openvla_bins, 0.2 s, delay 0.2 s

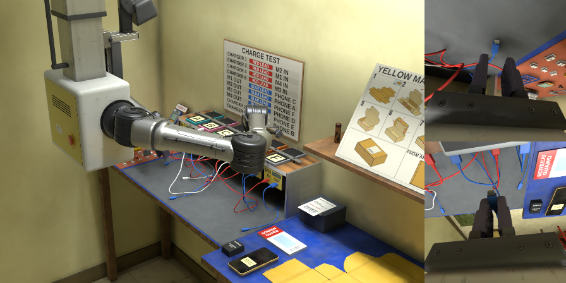R 143 73 1941, -4 93 36, 63 30 -71, 11. L -208 52 2369, 20 76 62, -82 -22 53, 23. Camera 1854, 0 -92 -39

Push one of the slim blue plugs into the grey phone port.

128 128 128 128 128 128 0 128 128 128 128 128 128 62
